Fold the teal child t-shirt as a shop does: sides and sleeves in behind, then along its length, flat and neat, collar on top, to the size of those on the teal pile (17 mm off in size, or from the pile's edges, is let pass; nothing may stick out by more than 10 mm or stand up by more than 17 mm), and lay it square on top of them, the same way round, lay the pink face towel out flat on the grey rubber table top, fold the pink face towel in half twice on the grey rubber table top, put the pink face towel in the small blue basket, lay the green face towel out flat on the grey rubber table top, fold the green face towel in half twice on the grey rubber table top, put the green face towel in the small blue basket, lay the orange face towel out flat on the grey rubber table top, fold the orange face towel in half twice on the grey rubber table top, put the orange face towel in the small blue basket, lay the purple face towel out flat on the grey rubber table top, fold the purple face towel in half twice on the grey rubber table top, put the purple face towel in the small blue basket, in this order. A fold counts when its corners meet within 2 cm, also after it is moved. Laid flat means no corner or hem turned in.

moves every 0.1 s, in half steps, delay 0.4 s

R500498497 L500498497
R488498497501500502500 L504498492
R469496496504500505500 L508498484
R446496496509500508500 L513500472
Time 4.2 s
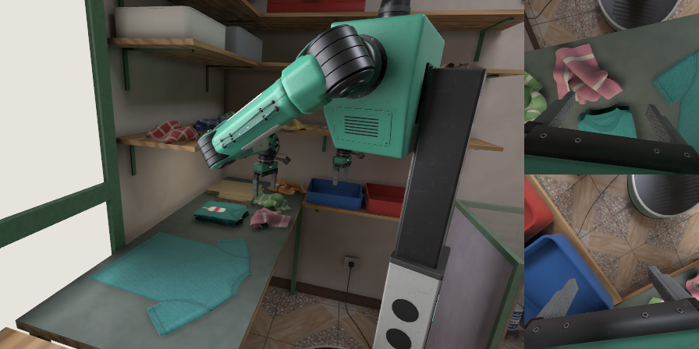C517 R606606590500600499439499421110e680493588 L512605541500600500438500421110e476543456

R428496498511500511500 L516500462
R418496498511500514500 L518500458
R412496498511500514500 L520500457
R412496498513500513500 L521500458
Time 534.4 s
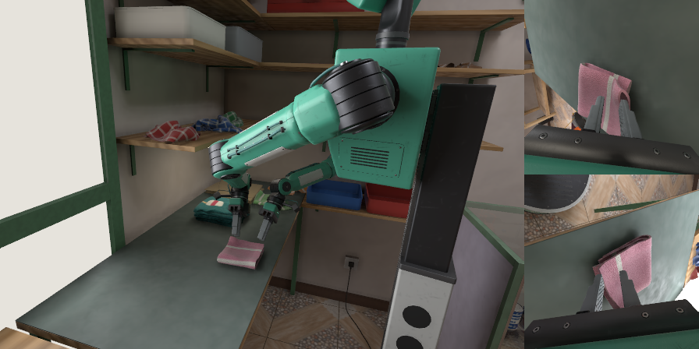C517 R511635495468578447478439424025e605573574 L486633499498578438523561576024e483549450

R498476491512500496500 L498476491510500497500
R498482491508500497500 L499482493508500497500e483486485
L501490494
hold
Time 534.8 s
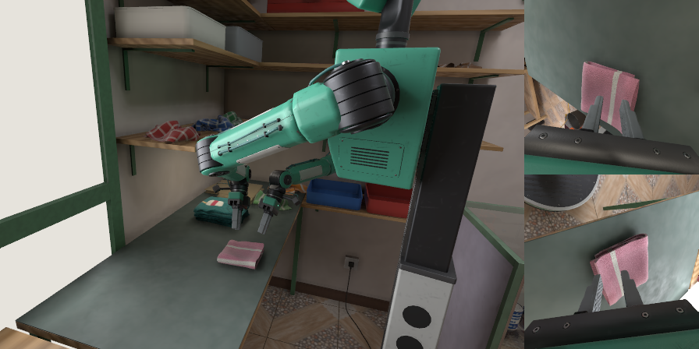C517 R511628495470584455476447419029e602572574 L486626499500584446524553581027e475545443

hold
hold
hold
R502498496
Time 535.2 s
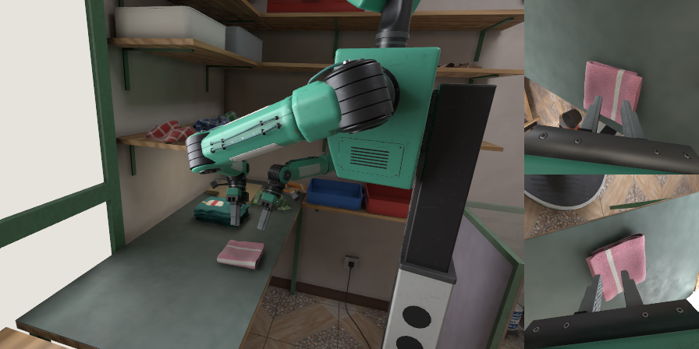C517 R510625494472587460475453416029e599572573 L486623498502587451525547585030e471542439

R499498493 L501500494
hold
hold
hold
R498504491507498499512 L497504492507500499511
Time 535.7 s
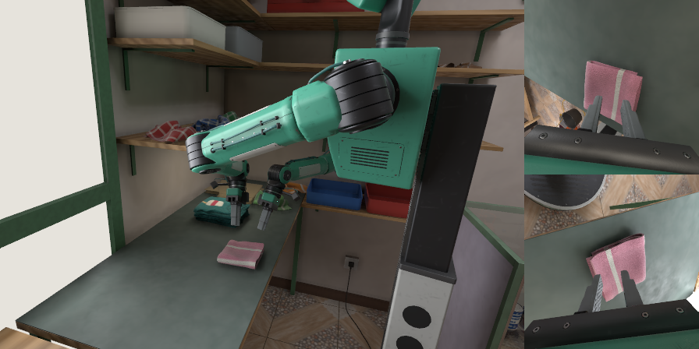C517 R510625494472587460475453416029e599572573 L486623498502587451525547584030e471542439

R495510484515498496532 L494512489515500496532
R493516478522500493500 L491520485521500494500
R492522476527502492520 L489526483527500492522
R491528479529500492500 L492528486529500492500
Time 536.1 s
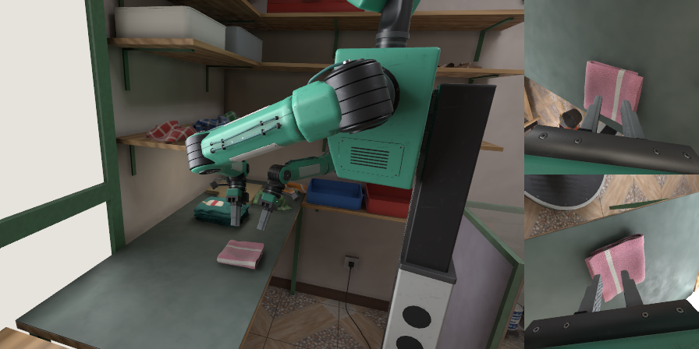C517 R510625493472587460475453416029e599573573 L486623497502587451525547584030e471542438

R494530482528500491513 L493530488529500492513
R493532485525500493500 L493536488525498493500
R495534486524500494506 L491540489521498494506
R497538490516500495500e468508472 L495540494516500495500
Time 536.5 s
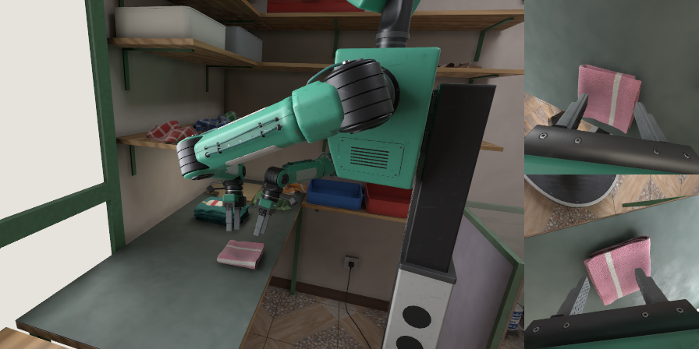C517 R509628490475592471474464410071e590576567 L484626495505592462527536589072e467544428

R499538496510500497500 L498538497513500497500
R502532499506500498500 L502532499
R503522500 L503522500
R503510500 L503510500
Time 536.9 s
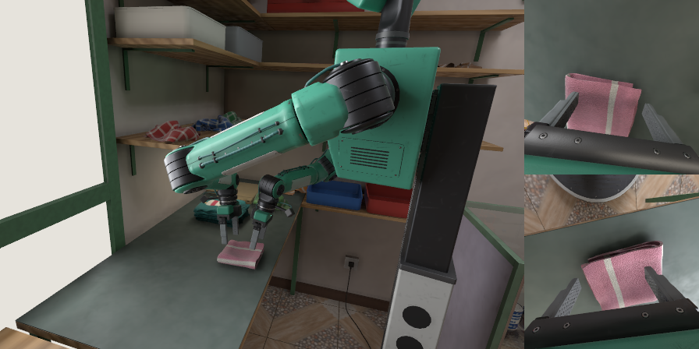C517 R507636486481598492472487405100e581580559 L482635493511598482528514595100e465549416

hold
hold
hold
hold
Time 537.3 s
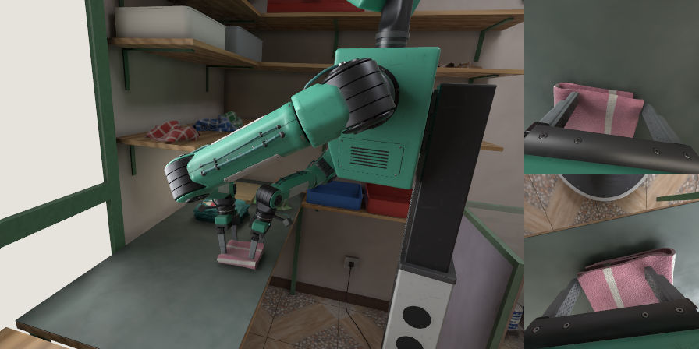C517 R506643485483599497472493404100e579582556 L481643492512599488528508596100e467553414

R503500500
L501498502
R501500502
hold
L502498499
R503498500
hold
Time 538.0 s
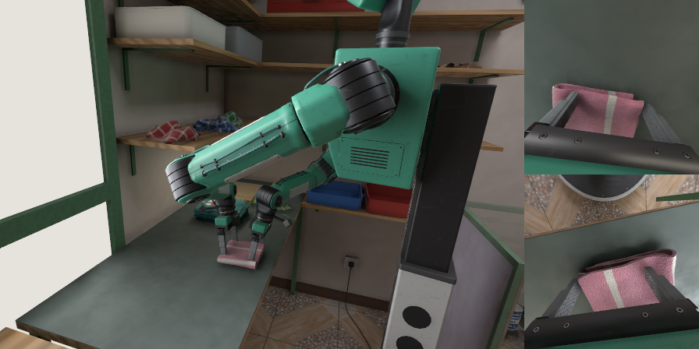C517 R507644486483598497472492404100e579582556 L481643493512599488528508596100e467553414

R502500499 L502500499
R502502499
hold
L502500499
R500500500 L502502499
hold
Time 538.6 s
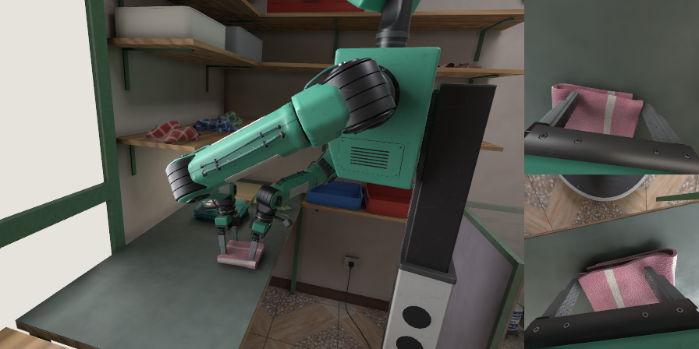C517 R507644486483599497472492404100e579582556 L481643493512599488528508596100e467553414

hold
hold
R500500497 L502500496
R501500492 L502500493
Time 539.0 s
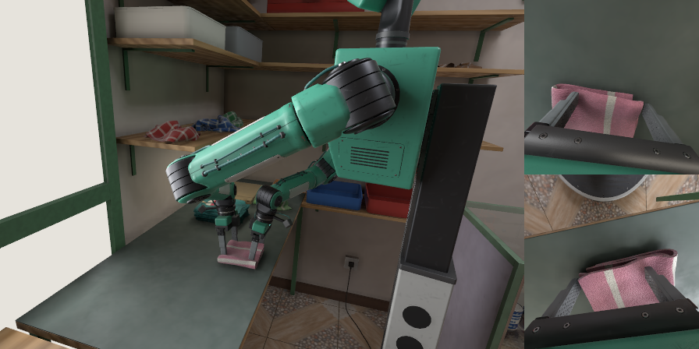C517 R507644486483598497472492404100e579582556 L481643493512599488528508596100e467553414

R501500489 L501498492502500499500
R500500487 L500498490
R499500486 L501500489
R499500486 L501500489
R500500487 L499500488
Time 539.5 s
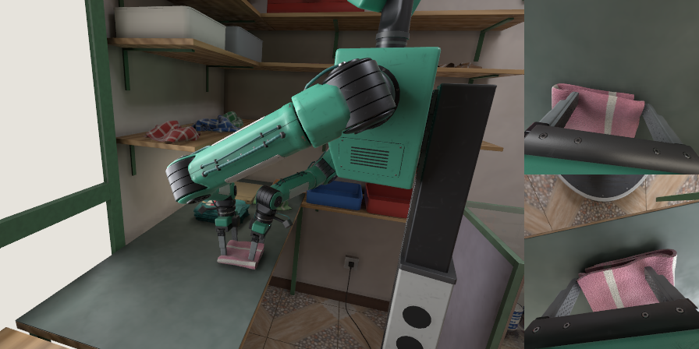C517 R507644485483599497472492404100e579582555 L481644492512599488528508596100e467553414

R500500487 L499498488
R500500487 L500498490
R499500488 L501500492
R500500490 L501500492
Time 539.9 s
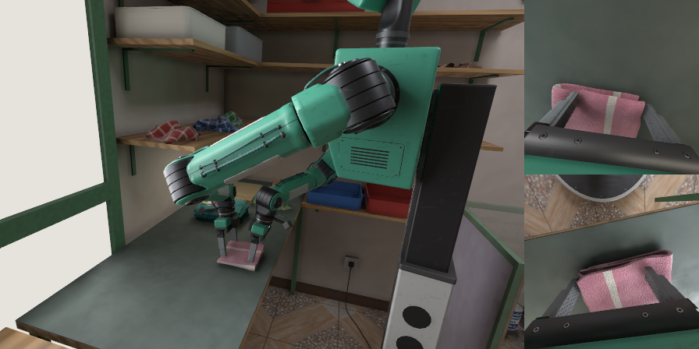C517 R506644482483599497472492404100e578583553 L481644490513599489528508596100e466553412

R501498494 L501500494
hold
L502500499
R502500499
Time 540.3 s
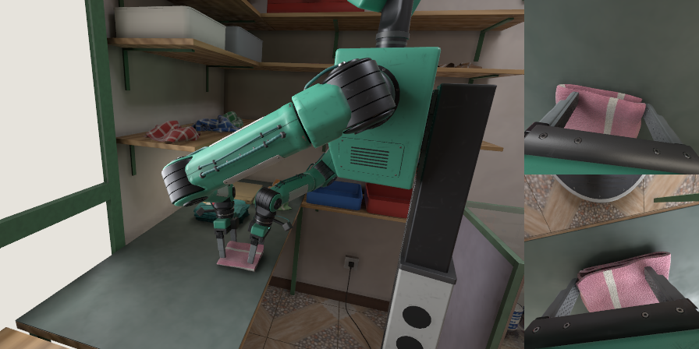C517 R506644480483599497472492404100e577583552 L481644488513599489528508596100e466553410

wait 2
R502496503501500502510 L502496503500502500510
R503490508501500502509 L505490509500502500508
R503474508 L503472508
R502458503500500500493 L502456503500500500493
R504454502 L499452496
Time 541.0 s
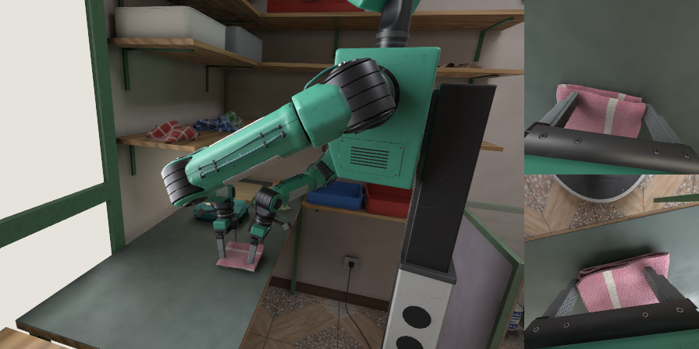C517 R506644480483598497472492404100e577584551 L481644488513599488528508596100e466553409

R505460504500500500493 L498456491500500500493
R506464505 L493458488
R508466507500500500493 L492460486500500500493
R506474505 L491466489
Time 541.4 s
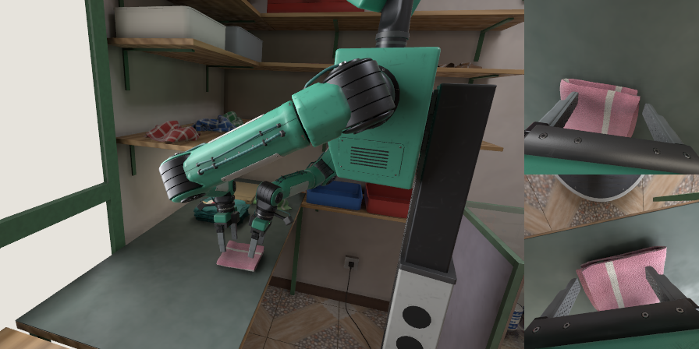C517 R506638481482598497472492404102e577582553 L481637489513598488529508595101e465551410

R505482504500500500493 L495476491500500500493
L498488494
hold
hold
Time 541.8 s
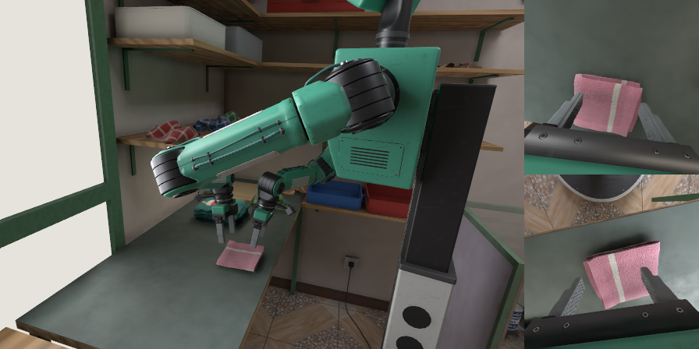C517 R508630483482598497472492404088e577581556 L479629487513599488529508596087e462547406

hold
R500504500500500500496 L496494472500494500497
R501510502498500501493 L490488445500488500500
R500516500496500501495e506498508 L485482418500484500493e486480420
R498518501494500502493 L483476404500480500500
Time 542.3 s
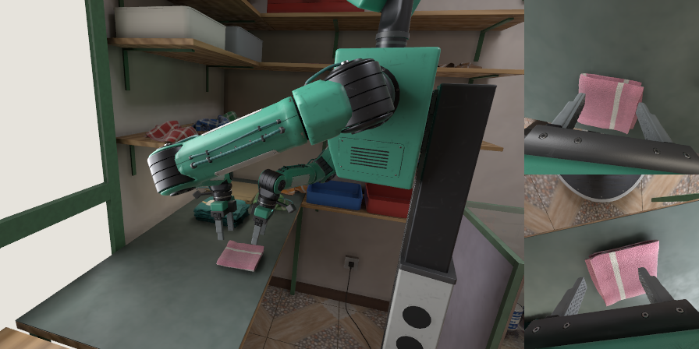C517 R508629483482598497472492404081e577580556 L479626486513599488529508596080e461545405

R498518504494500502500 L483476404500478500494
R499518506494502502497 L485478413502478499500
R500514503494502502500 L489480430502478499496
R500508500496500501500 L494484447503476500494
